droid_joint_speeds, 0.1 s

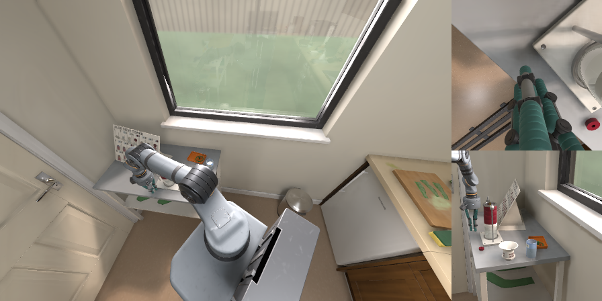R joints 16 -23 88 54 -11 44 -34, 668 11 50, 0 0 -100, 49 -87 0, 16. Torso joints 938. Base. Camera -13 105 990, 40 -53 -75, -80 -60 0

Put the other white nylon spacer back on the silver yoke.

[0.20, -0.17, -0.66, 0.50, 0.01, 0.17, -0.48, 0.91, 0.000, 0.000, 0.000, 0.00]
